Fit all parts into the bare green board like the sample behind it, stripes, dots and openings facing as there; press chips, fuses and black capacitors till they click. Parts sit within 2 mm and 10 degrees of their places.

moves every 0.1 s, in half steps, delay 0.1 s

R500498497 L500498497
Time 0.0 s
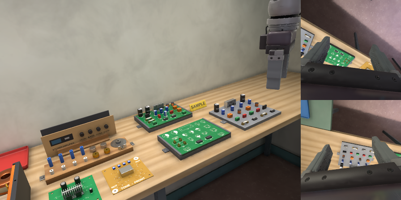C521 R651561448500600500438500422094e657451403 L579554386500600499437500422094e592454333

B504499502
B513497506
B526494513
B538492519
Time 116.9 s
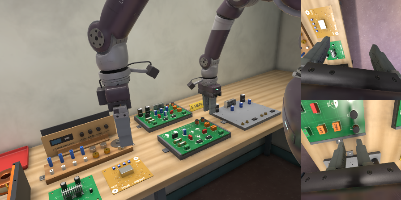C521 R559610472499600499454500589027e583493445 L477570366501600500514500401094e525469339

R595500571
R594504569
R595512568
R582526559
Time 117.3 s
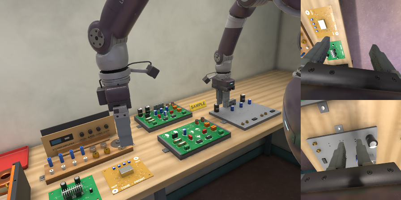C521 R578610487499600500453500588027e595495454 L477570367501600500514500401094e525469339

R563540547
R538544527
R517540511
R504528501
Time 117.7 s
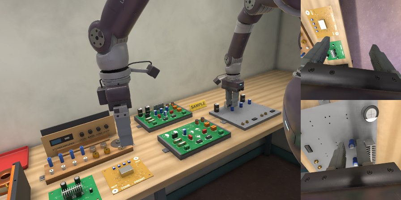C521 R590619495500600500453500588027e600503460 L477570367501600500514500401094e525469339

R501512499
hold
hold
hold
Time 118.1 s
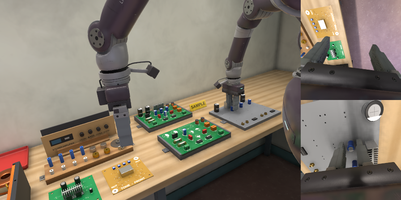C521 R590621495500600500453500588027e600505460 L477570367501600500514500401094e525469339

hold
R500498497
R498498496
hold
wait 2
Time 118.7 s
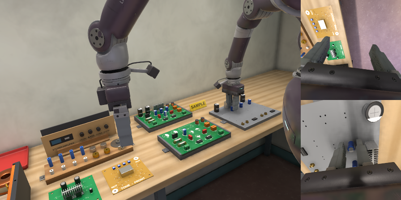C521 R590622495500600500453500588027e599505460 L477570367501600500514500401094e525469339

R501498499501500501473
hold
hold
hold
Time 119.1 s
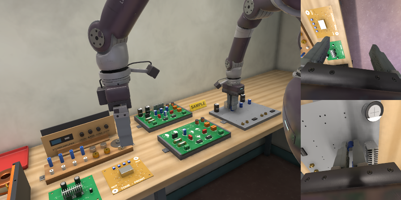C521 R590622495500600501453499588014e600505460 L477570367501600500514500401094e525469339

R500488497
R498472496
R490454488500496500500
R473442476499486499500
R454446461499466499500
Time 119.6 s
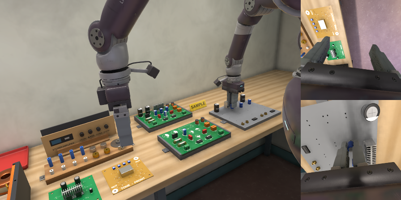C521 R588615494500600501451499587014e598498456 L477570367501600500514500401094e525469339

R437464445499442501500
R423484436499424501500
R418494430499414501500
R416498429499412501500
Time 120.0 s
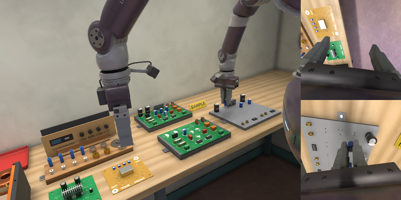C521 R577609484500600501424499565014e592493451 L477570367501600500514500401094e525469339

R416498429499412501500
R416498429499414501500e450504454 Le499500501
R415498427499412501500
R415500427499418501500
